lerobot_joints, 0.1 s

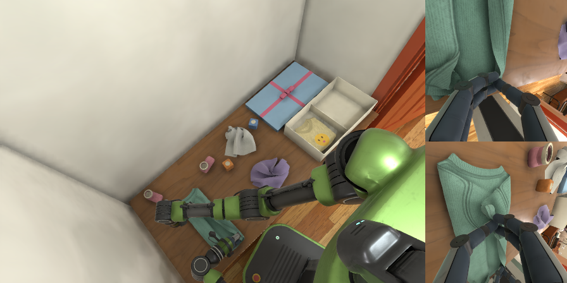R joints -34 34 54 4 -89 134, 537 26 59, -16 -60 -79, -10 -78 62, 0, tips 0 -5 144, 12 3 146, -12 4 146. L joints -5 -16 103 70 -98 84, 308 31 34, -13 -49 -86, -22 -83 51, 0, tips 0 4 145, 12 -4 147, -12 -4 147. Torso joints 635. Base. Camera 185 80 1257, 35 -29 -89, -83 -54 -15
{"right_j1.pos": -33.8, "right_j2.pos": 34.1, "right_j3.pos": 54.1, "right_j4.pos": 3.9, "right_j5.pos": -89.4, "right_j6.pos": 134.2, "right_grip.pos": 0, "right_thumb_x.pos": 0.0, "right_thumb_y.pos": -5.4, "right_thumb_z.pos": 144.5, "right_index_x.pos": 11.5, "right_index_y.pos": 3.3, "right_index_z.pos": 146.1, "right_middle_x.pos": -11.5, "right_middle_y.pos": 3.6, "right_middle_z.pos": 145.9, "left_j1.pos": -4.8, "left_j2.pos": -16.1, "left_j3.pos": 103.1, "left_j4.pos": 69.6, "left_j5.pos": -98.4, "left_j6.pos": 83.7, "left_grip.pos": 0, "left_thumb_x.pos": 0.0, "left_thumb_y.pos": 3.5, "left_thumb_z.pos": 144.7, "left_index_x.pos": 11.5, "left_index_y.pos": -4.0, "left_index_z.pos": 146.9, "left_middle_x.pos": -11.5, "left_middle_y.pos": -4.4, "left_middle_z.pos": 147.0, "t1.pos": 635.4, "forward.pos": 0.0, "left.pos": 0.0, "turn_left.pos": 0.0}

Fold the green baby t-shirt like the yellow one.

{"right_j1.pos": -35.2, "right_j2.pos": 41.2, "right_j3.pos": 37.6, "right_j4.pos": 3.9, "right_j5.pos": -83.3, "right_j6.pos": 132.5, "right_grip.pos": 0, "right_thumb_x.pos": 0.0, "right_thumb_y.pos": 16.3, "right_thumb_z.pos": 131.6, "right_index_x.pos": 11.5, "right_index_y.pos": -14.2, "right_index_z.pos": 136.8, "right_middle_x.pos": -11.5, "right_middle_y.pos": -13.2, "right_middle_z.pos": 136.8, "left_j1.pos": -2.7, "left_j2.pos": -15.4, "left_j3.pos": 100.6, "left_j4.pos": 71.3, "left_j5.pos": -100.2, "left_j6.pos": 81.9, "left_grip.pos": 0, "left_thumb_x.pos": 0.0, "left_thumb_y.pos": -18.3, "left_thumb_z.pos": 131.7, "left_index_x.pos": 11.5, "left_index_y.pos": 14.5, "left_index_z.pos": 137.1, "left_middle_x.pos": -11.5, "left_middle_y.pos": 14.4, "left_middle_z.pos": 137.1, "t1.pos": 635.4, "forward.pos": 0.0, "left.pos": 0.2, "turn_left.pos": 0.0}
